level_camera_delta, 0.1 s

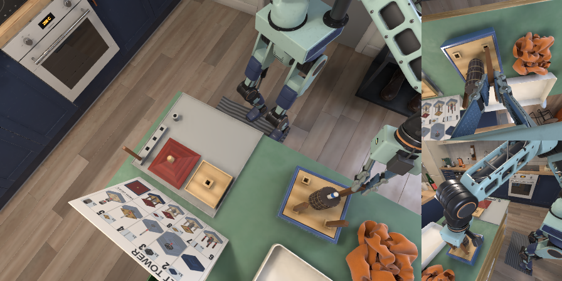R 317 656 107, -17 92 -35, 89 0 -45, 12. Base. Camera 879, -12 93 36, 99 13 0

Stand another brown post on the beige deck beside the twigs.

R497502502500500500488
